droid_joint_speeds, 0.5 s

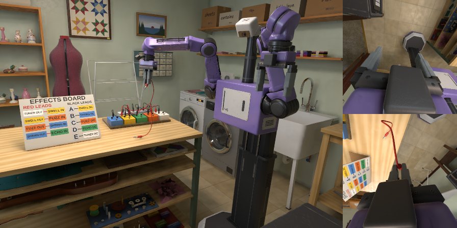R joints 160 -15 -39 88 61 -100 142, 480 -366 1242, 10 6 -99, -53 85 0, 12. L joints 170 -20 -47 93 59 -115 -7, 376 394 1306, 1 0 -100, 0 -100 0, 94. Torso joints 775. Base. Camera 1041 863 1413, -50 -83 -26, -86 51 3

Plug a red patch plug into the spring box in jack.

[0.07, -0.03, -0.01, 0.08, 0.00, 0.01, -0.04, 1.00, 0.06, -0.03, -0.02, 0.06, -0.01, 0.00, -0.03, 0.00, 0.000, 0.119, 0.000, -0.004]
